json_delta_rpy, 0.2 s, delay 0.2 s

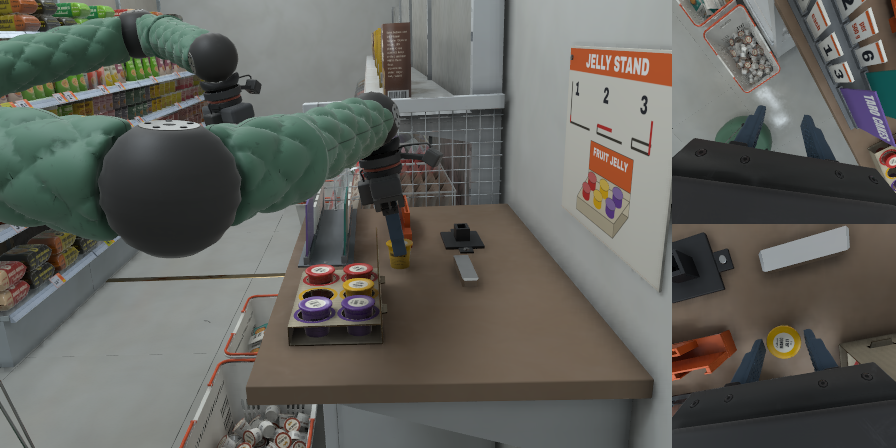R 867 -257 43, 16 -7 -98, -40 -92 0, 55. L 674 27 148, 17 6 -98, 36 -93 0, 50. Base. Camera 443 -1122 375, 33 90 -29, 93 -36 -5

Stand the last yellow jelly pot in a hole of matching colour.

{"right": {"position": {"x": -0.2, "y": -0.3, "z": -0.1}, "grip": 0.47}}
